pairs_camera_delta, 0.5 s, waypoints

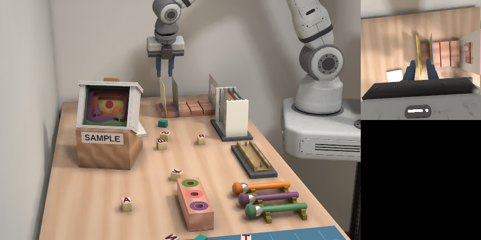R -51 -153 1679, -5 77 63, 99 -6 15, 26. Camera 1364, -1 -94 -34

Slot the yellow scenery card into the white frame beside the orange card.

position x=-2 y=+33 z=+13 rotation rx=+0.1 ry=-0.1 rz=+0.1
